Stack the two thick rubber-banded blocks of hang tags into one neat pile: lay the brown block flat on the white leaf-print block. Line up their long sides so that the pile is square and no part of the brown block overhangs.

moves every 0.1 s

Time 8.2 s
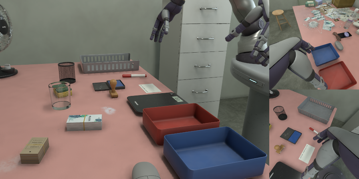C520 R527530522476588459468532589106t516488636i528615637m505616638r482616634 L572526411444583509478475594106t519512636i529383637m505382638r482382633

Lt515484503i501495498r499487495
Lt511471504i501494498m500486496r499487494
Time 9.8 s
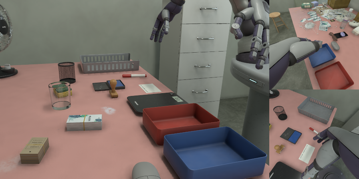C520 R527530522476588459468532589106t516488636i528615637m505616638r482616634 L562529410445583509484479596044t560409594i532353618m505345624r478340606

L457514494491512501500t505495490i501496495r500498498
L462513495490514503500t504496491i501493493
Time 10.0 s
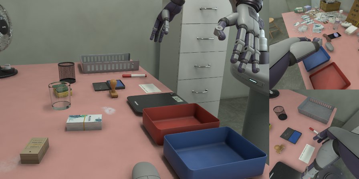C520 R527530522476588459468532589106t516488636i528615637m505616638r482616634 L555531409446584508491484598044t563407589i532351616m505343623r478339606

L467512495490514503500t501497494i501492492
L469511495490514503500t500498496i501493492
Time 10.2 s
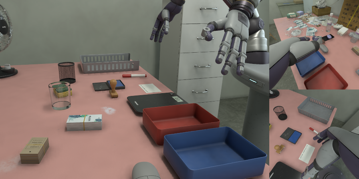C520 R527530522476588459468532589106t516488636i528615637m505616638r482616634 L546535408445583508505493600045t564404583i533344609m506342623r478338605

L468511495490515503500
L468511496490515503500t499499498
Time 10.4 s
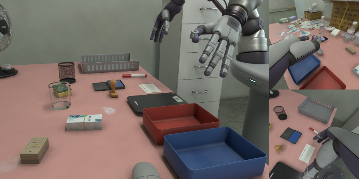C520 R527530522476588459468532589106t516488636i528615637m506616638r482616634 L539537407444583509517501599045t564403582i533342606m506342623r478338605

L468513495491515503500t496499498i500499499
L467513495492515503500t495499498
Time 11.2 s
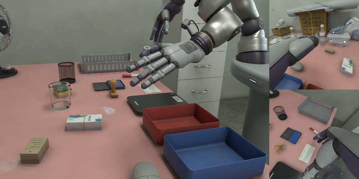C520 R527530522476588459468532589106t516488636i528615637m506616638r482616634 L508550403446583517560524577043t560401577i533341605m506342623r478338605

L464516494492516501500
L464516494492516501500
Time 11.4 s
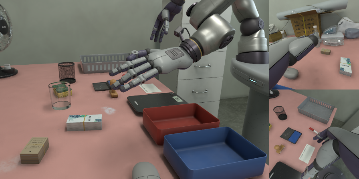C520 R527530522476588459468532589106t516488636i528615637m505616638r482616634 L500554402448584519569528567042t560400575i533341605m505342623r478338605

L465516494491515500500
L466516495490514500500
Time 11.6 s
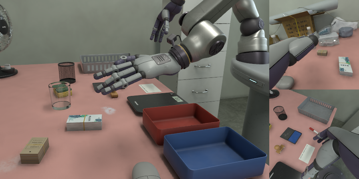C520 R527530522476588459468532589106t516488636i528615637m506616638r482616634 L493557401451585519576532556042t560400574i533341605m505342623r478338605

L466516495489514500500
L467516495489513499500
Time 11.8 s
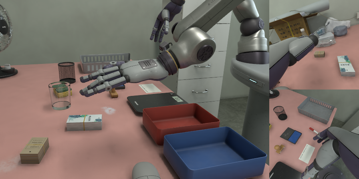C520 R527530522476588459468532589106t516488636i528615637m506616638r482616634 L485561400454587517582535545042t560400574i533341605m506342623r478338605

L467516495488513498500
L469516496487512498500
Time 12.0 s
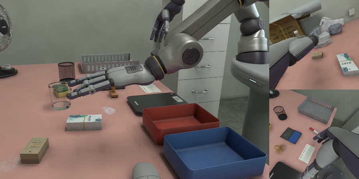C520 R527530522476588459468532589106t516488636i528615637m506616638r482616634 L478565399457590513587537533042t560400574i533341605m506342623r478338605

L469517496486510499500
L466520496486509500500
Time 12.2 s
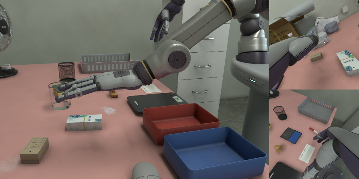C520 R527530522476588459468532589106t516488636i528615637m506616638r482616634 L472569398459591507590538522042t560400574i533341605m506342623r478338605

L467520496487507501500
L471520496489503502500
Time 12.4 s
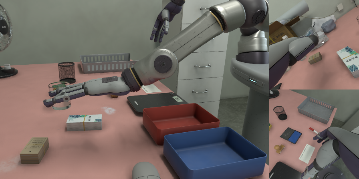C520 R527530522476588459468532589106t516488636i528615637m505616638r482616634 L465574397459591500590540515042t560400574i533341605m506342623r478338605

L477515496492501504500
L483511497496500504500
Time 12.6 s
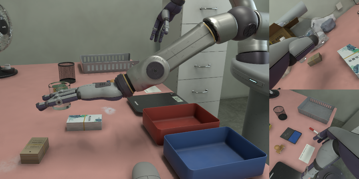C520 R527530522476588459468532589106t516488636i528615637m505616638r482616634 L460577397457590496589543512042t560400574i533341605m506342623r478338605

L490506497498499503500
hold
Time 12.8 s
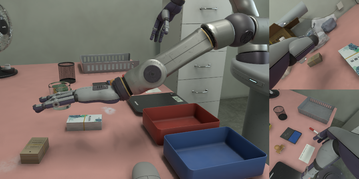C520 R527530522476588459468532589106t516488636i528615637m505616638r482616634 L459578396456589495589545512042t560400574i533341605m506342623r478338605

hold
L499500499500500501500
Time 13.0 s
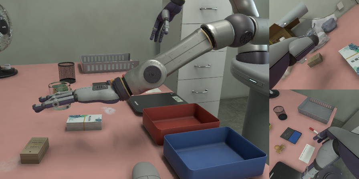C520 R527530522476588459468532589106t516488636i528615637m505616638r482616634 L458578396455589495588545512042t560400574i533341605m506342623r478338605

hold
L500500500
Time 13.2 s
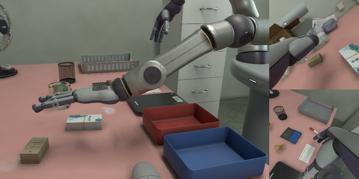C520 R527530522476588459468532589106t516488636i528615637m506616638r482616634 L458578396455589495588545512042t560400574i533341605m505342623r478338605

L496509503503499502500
L490524508507497505500
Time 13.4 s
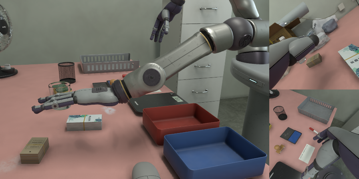C520 R527530522476588459468532589106t516488636i528615637m505616638r482616634 L457581397453588497587547515042t560400574i533341605m505342623r478338604

L490533511510494506500
L493532511511493505500t502499501
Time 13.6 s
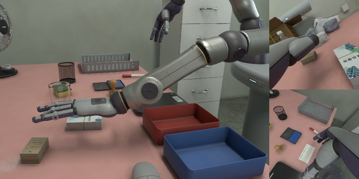C520 R527530522476588459468532589106t516488636i528615637m506616638r482616634 L455587400450587501585549521042t560400574i533341605m505342623r478338604

L496526508508494500500t503499501
L500521505502495495500t503499501
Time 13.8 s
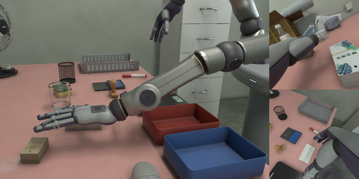C520 R527530522476588459468532589106t516488636i528615637m505616638r482616634 L454594402451587504584546529041t562399575i533341605m506342623r478338604

L502514503498496493500
L503511503497497492500t498501500
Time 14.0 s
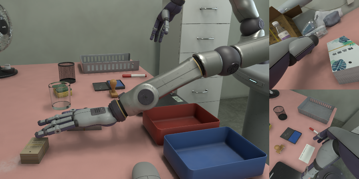C520 R527530522476588459468532589106t516488636i528615637m505616638r482616634 L455596402456590501585542531041t564399576i533341605m505342623r478338604

L504509502498498494500
L504509501499499496500
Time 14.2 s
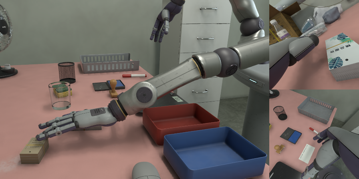C520 R527530522476588459468532589106t516488636i528615637m506616638r482616634 L456598403459591499586539531043t561400575i533341605m505340621r478338604

L505510500500501497500t501500500
L507510499501503497500m500506504
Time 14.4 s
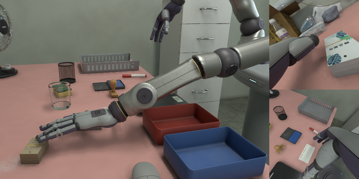C520 R527530522476588459468532589106t516488636i528615637m505616638r482616634 L457599402459591499587539530045t562400575i533341605m505337617r478338604

L512509497501506497500t503499500m500510508
L518508495500508497500t502499500
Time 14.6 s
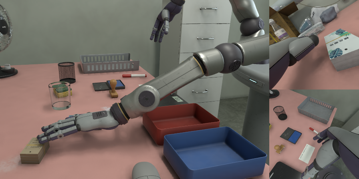C520 R527530522476588459468532589106t516488636i528615637m505616638r482616634 L459600401460592501589539525045t564399575i533341605m505335616r478338604

L517506496500507497500t498500499m500511510
L511506499
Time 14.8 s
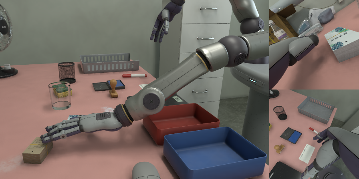C520 R527530522476588459468532589106t516488636i528615637m506616638r482616634 L461600400460592502590539520045t562399575i533341605m505335615r478338604

Lt498501500
Lt501500500
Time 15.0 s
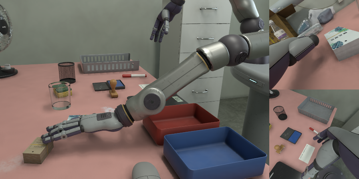C520 R527530522476588459468532589106t516488636i528615637m505616638r482616634 L461600401460592502590539520046t561400575i533341605m505335615r478338604

Lt502500501
L508505500500501496500t503499501
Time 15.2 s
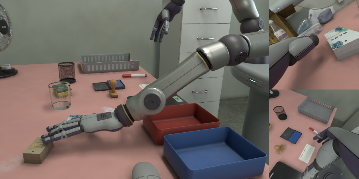C520 R527530522476588459468532589106t516488636i528615637m505616638r482616634 L462600401460592502590538520045t563399575i533341605m505334615r478338604

L514505498499503494500t501500500
L519504497498504493500t498500499
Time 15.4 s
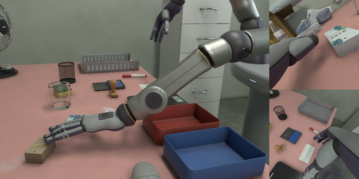C520 R527530522476588459468532589106t516488636i528615637m506616638r482616634 L464599399463593501592536517045t564399576i533341605m506334615r478338604

L522503496497504492500
L522502497497504491500
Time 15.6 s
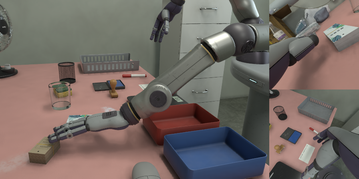C520 R527530522476588459468532589106t516488636i528615637m506616638r482616634 L468599398466594499593533512045t561399575i533341605m505334615r478338604

L520502498499503492500t501500500
L515504500500502494500t502500501
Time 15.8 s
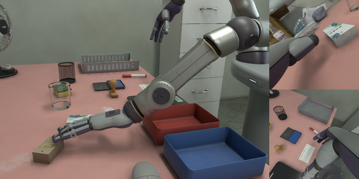C520 R527530522476588459468532589106t516488636i528615637m506616638r482616634 L471598397469595499595531510045t562399575i533341605m505334615r478338604

Lt503500501
Lt501500501
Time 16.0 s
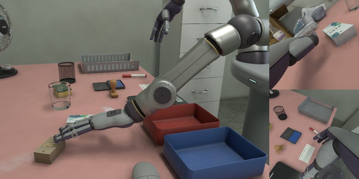C520 R527530522476588459468532589106t516488636i528615637m506616638r482616634 L472598397470595498595530509045t564399576i533341605m505334615r478338604

L505506502t498500499
hold
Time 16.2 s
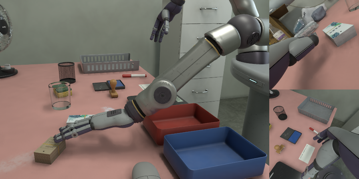C520 R527530522476588459468532589106t516488636i528615637m506616638r482616634 L472598397470595498595530509045t562399575i533341605m505334615r478338604

L508505502501500495500
L514504502501500494500t500500501
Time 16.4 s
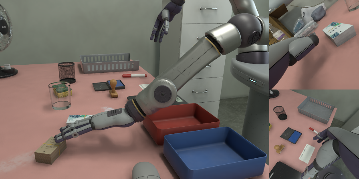C520 R527530522476588459468532589106t516488636i528615637m506616638r482616634 L473598397471596499595529509045t561399575i533341605m505334615r478338604

L522503501501501493500t502500501
L527502501501502492500t503500501
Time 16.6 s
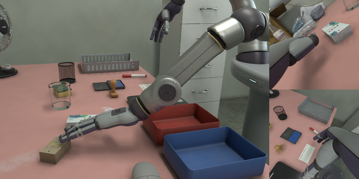C520 R527530522476588459468532589106t516488636i528615637m505616638r482616634 L477597397474597499596526508045t563399576i533341605m505334615r478338604

L531501501501501491500t502500500
L533501502502501490500t498500499
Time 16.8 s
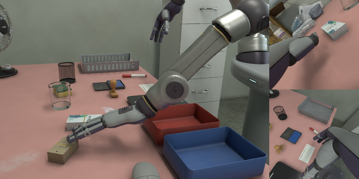C520 R527530522476588459468532589106t516488636i528615637m505616638r482616634 L483596397478598499597522507045t564399576i533341605m506334615r478338604

L531501502502501491500
L527502502502501492500
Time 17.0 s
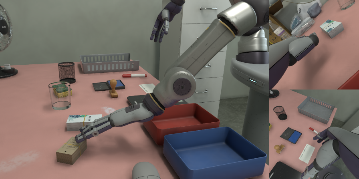C520 R527530522476588459468532589106t516488636i528615637m505616638r482616634 L489595396481598500598519506045t562399575i533341605m505334615r478338604

L519501502
L510498502501500496500t502500501
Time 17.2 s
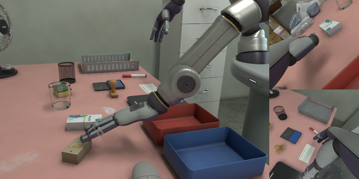C520 R527530522476588459468532589106t516488636i528615637m505616638r482616634 L492594396483599500598517506045t561399575i533341605m506336616r478338604

L504493502500499498500t503500501
L501487501500499499500t502500501
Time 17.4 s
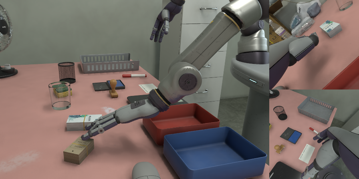C520 R527530522476588459468532589106t516488636i528615637m505616638r482616634 L492592396483599500598517507041t564399576i533341605m505342622r478338604

L500481501500500500500t498500500m500508506
L501478501m500504503
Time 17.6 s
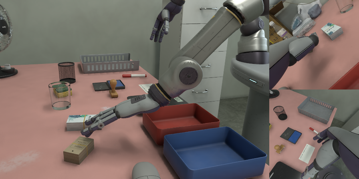C520 R527530522476588459468532589106t516488636i528615637m506616638r482616634 L492587396483598500598517506039t563399576i533341605m505347626r478338604

L502482501500500501500
L501492501t501500500
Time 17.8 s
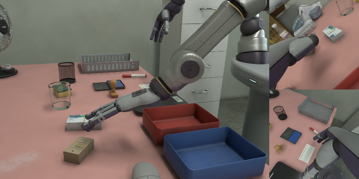C520 R527530522476588459468532589106t516488636i528615637m506616638r482616634 L492584397482598500598518507038t561399575i533341605m505348627r478338604

Lt502500500
Lt503500500
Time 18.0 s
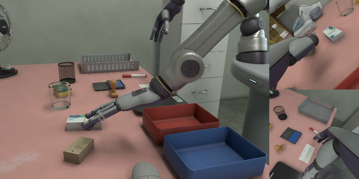C520 R527530522476588459468532589106t516488636i528615637m506616638r482616634 L492584397482598500598518507038t563399575i533341605m506348627r478338604

hold
L495499500498502499500t498501499
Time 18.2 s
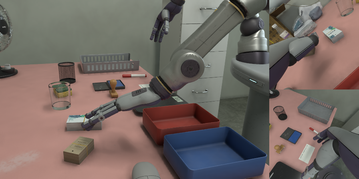C520 R527530522476588459468532589106t516488636i528615637m506616638r482616634 L492584397482598500598518506038t564399575i533341605m506348627r478338604

L487498500496504499500
L484497501494505498500
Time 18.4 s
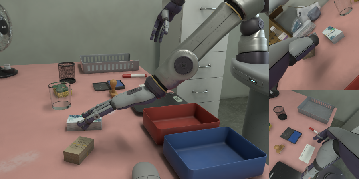C520 R527530522476588459468532589106t516488636i528615637m506616638r482616634 L489584397483599497599517502039t562400575i533341605m506348627r478338604

L485496501491505497500
L486496501490505496500t501499501
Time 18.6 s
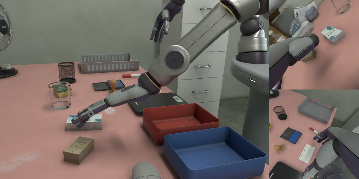C520 R527530522476588459468532589106t516488636i528615637m506616638r482616634 L486583397486599490599514497039t562400575i533341605m505348627r478338604

L485496501488505495500t502499501
L484495501486505495500
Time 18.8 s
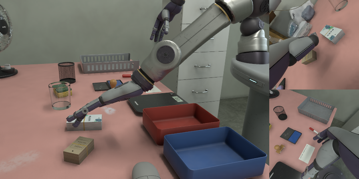C520 R527530522476588459468532589106t516488636i528615637m506616638r482616634 L483582397489598484599510493038t563399575i533341605m505348627r478338604

L484496502485504495500t498500500
L484495502484503496500
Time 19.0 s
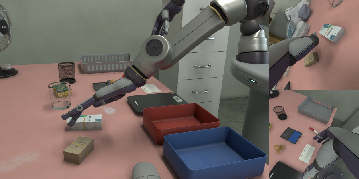C520 R527530522476588459468532589106t516488636i528615637m506616638r482616634 L479581397493595470599504488038t562399575i533341605m505348627r478338604

L484496502484502497500t499501499
L485496502484502498500t501500500
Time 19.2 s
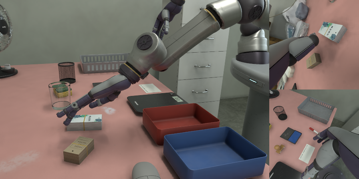C520 R527530522476588459468532589106t516488636i528615637m505616638r482616634 L476580397494591459599500487039t561399575i533341605m505348627r478338604

L486497502483502499500t502500500
L487498502483502500500t503500501
